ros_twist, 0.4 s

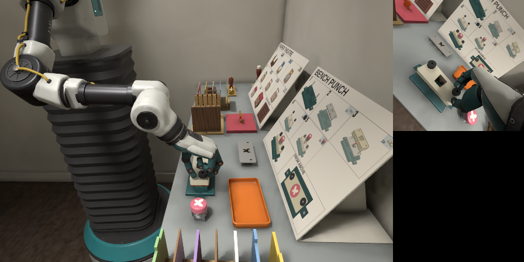R 425 -496 70, -1 0 -100, 98 19 -1, 26, tips 15 27 124, 24 68 126, 6 67 125, -10 41 61, -21 39 56. Base. Camera 439 -999 460, -3 88 -47, 100 0 -7

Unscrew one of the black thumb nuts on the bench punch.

twist: {linear: {x: 0.002, y: 0.002, z: 0.001}, angular: {x: 0.00, y: -0.01, z: -1.41}}
gripper: {position: 0.026}
thumb: {thumb_x: 0.000, thumb_y: 0.000, thumb_z: 0.000}
index: {index_x: 0.000, index_y: -0.003, index_z: -0.002}
middle: {middle_x: 0.000, middle_y: 0.000, middle_z: 0.000}
ring: {ring_x: 0.000, ring_y: -0.003, ring_z: 0.008}
little: {little_x: -0.002, little_y: -0.001, little_z: 0.007}
cmd_vel: {linear: {x: 0.000, y: 0.000}, angular: {z: 0.000}}
